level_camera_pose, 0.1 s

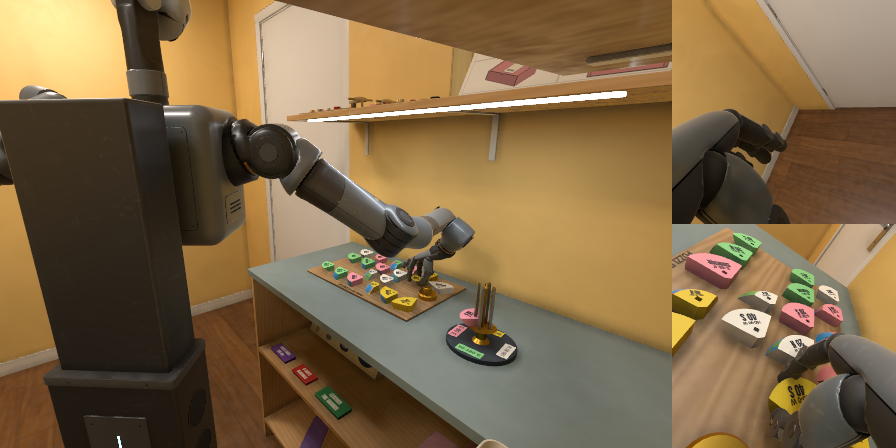R 276 464 1011, -7 100 -1, -48 -2 88, 59, tips 20 48 119, 28 93 125, 6 153 101, -17 94 121. L -762 87 1046, 1 100 0, -6 0 -100, 96, tips 17 13 122, 29 -106 123, 6 -107 125, -18 -107 121. Base. Camera 495, 0 25 97, 100 1 0
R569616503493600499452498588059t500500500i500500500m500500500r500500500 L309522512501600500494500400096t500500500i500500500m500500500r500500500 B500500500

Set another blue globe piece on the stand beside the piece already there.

R569614503493600499452498588043t501508496i500496501
